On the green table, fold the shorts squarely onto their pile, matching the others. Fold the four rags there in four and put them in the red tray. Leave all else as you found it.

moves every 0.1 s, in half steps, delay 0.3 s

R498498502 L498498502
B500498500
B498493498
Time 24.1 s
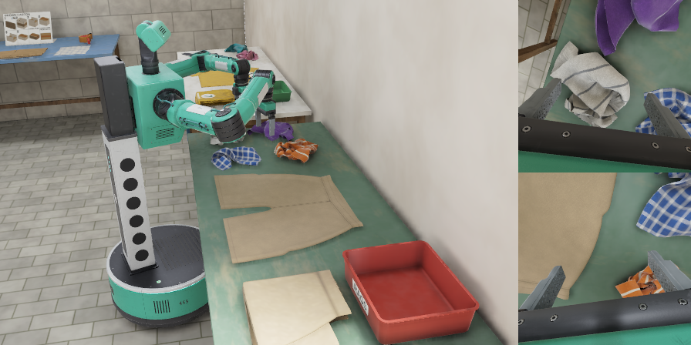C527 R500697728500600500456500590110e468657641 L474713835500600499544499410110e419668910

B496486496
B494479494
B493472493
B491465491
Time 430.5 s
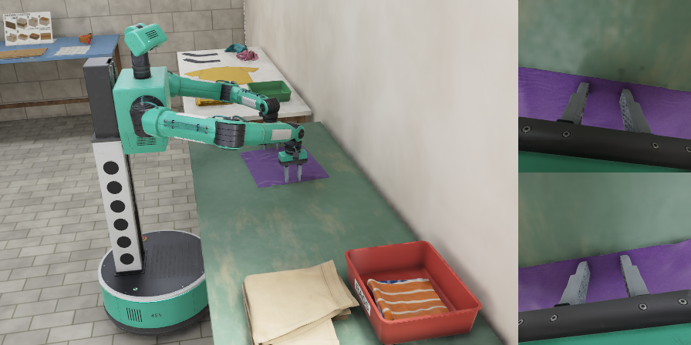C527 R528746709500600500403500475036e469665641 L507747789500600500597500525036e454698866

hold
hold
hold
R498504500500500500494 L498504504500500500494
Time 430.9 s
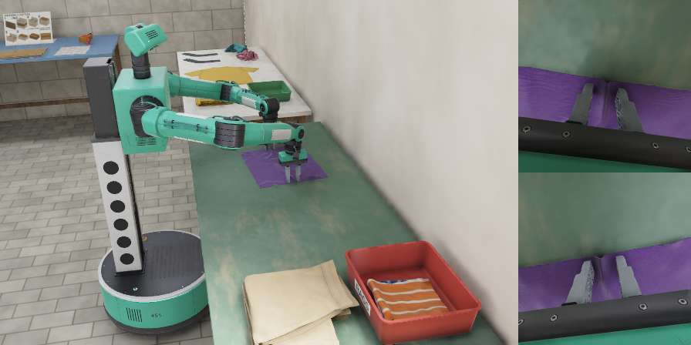C527 R528746709500600500403500475030e469665641 L507747789500600500597500525030e454698866

hold
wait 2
R498504498500500500493 L500504502500500500493
hold
L498504502
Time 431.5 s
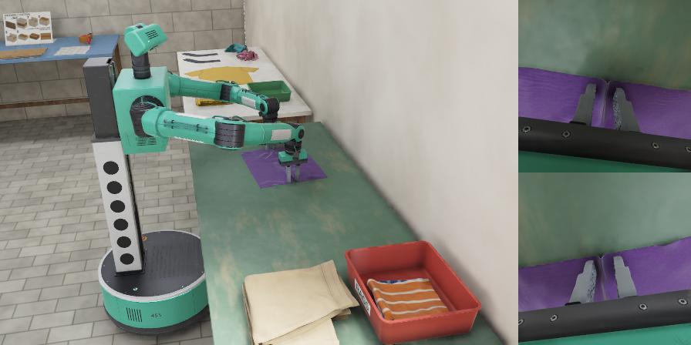C527 R528746709500600500403500475024e469665641 L507747789500600500597500525024e454698866

hold
R498504500500500500494 L498504504500500500494
R498504498
hold
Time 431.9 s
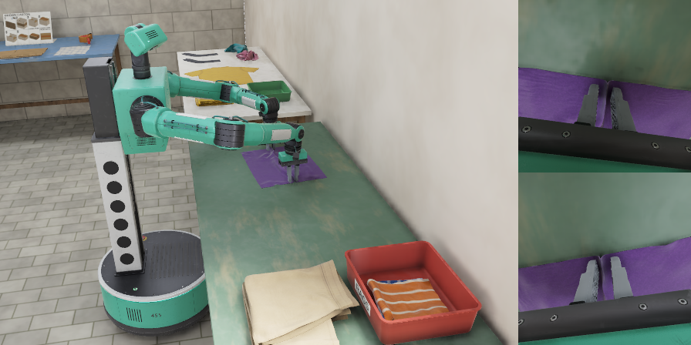C527 R528746709500600500403500475017e469665641 L507747789500600500597500525017e454698866

hold
R498504500498500502496 L498504502500500500496
R498504498
R498504498500500500500
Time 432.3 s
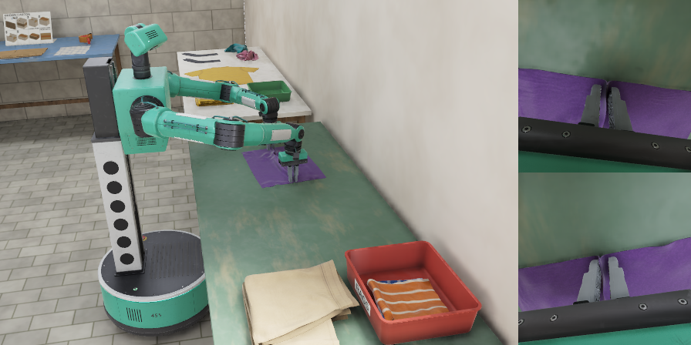C527 R528746708500600501403501475012e469665641 L507747789500600500597500525012e454698867

L498504504
R498504498500500500495 L498504504500500500495
hold
hold
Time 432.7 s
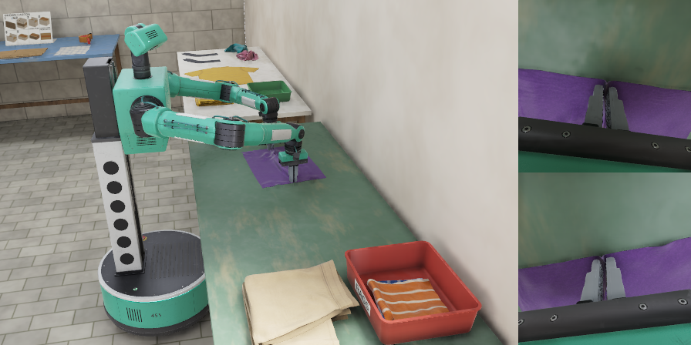C527 R528746708500600500403500475006e469665641 L507747789500600500597500525006e454698867

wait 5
R496496498 L498496502
R496486500 L498486502
R498470500 L498470502
R498454502e500478502 L498454502
R496442502e498470502 L496444502
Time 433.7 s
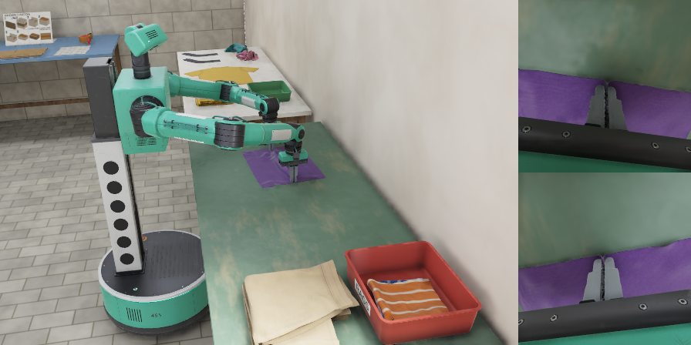C527 R528746708500600500403500475002e469664640 L507747790500600500597500525002e454698867

R496436502 L496436500
R496434502500502502500 L496434500500500502500
R494430503 L494430499e511462495
R486432502498502504500 L490432503500502504500e508462499
